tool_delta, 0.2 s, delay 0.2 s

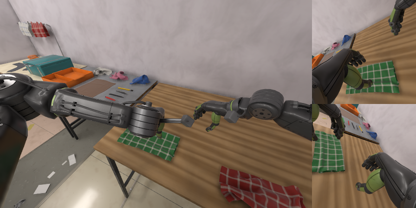R 193 363 359, -16 98 11, -49 -18 85, 52, tips 15 13 124, 21 80 125, 4 80 125, -12 80 121, -28 83 109. L 15 367 333, 10 98 17, -8 18 -98, 58, tips 15 -10 125, 21 -83 125, 4 -84 126, -12 -84 122, -27 -86 110. Base. Head 0 36. Camera 1296, 0 59 80, 100 1 0

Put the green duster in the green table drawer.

R502499499500500500501t500500500i500500500m500500500r500500500l500500500 L499502499500500500501t500500500i500500500m500500500r500501500l500500500 B492503584 E500501
